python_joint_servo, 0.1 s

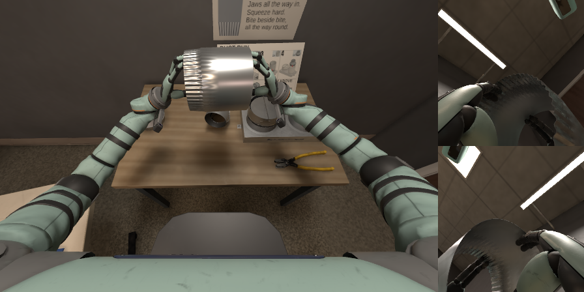R joints 42 40 -41 87 -12 68 48, 468 -53 402, -1 100 -1, 0 1 100, 81, tips 13 -22 97, 18 100 97, 3 101 98. L joints 33 30 -25 89 -33 68 62, 457 53 396, 0 -100 0, 0 0 -100, 81, tips 0 18 96, 18 -110 90, 3 -108 93. Torso joints 287. Base. Head 0 54. Camera 107 0 680, 51 0 -86, 0 -100 0
right.servo_j([0.739, 0.705, -0.708, 1.516, -0.210, 1.189, 0.834])
right.gripper.move(0.081)
right.move_thumb(0.013, -0.022, 0.097)
right.move_index(0.018, 0.100, 0.097)
right.move_middle(0.003, 0.101, 0.098)
left.servo_j([0.584, 0.525, -0.435, 1.551, -0.574, 1.190, 1.074])
left.gripper.move(0.081)
left.move_thumb(0.000, 0.018, 0.096)
left.move_index(0.018, -0.110, 0.090)
left.move_middle(0.003, -0.108, 0.093)
torso.move(0.287)
base.move(0.000, 0.000, 0.000)
head.move(0.001, 0.951)

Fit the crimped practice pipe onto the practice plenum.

right.servo_j([0.741, 0.699, -0.710, 1.519, -0.209, 1.176, 0.834])
right.move_thumb(0.013, -0.031, 0.089)
right.move_index(0.018, 0.109, 0.090)
right.move_middle(0.003, 0.111, 0.090)
left.servo_j([0.584, 0.524, -0.434, 1.551, -0.573, 1.192, 1.072])
left.move_thumb(0.014, 0.050, 0.061)
left.move_index(0.018, -0.120, 0.081)
left.move_middle(0.005, -0.133, 0.068)
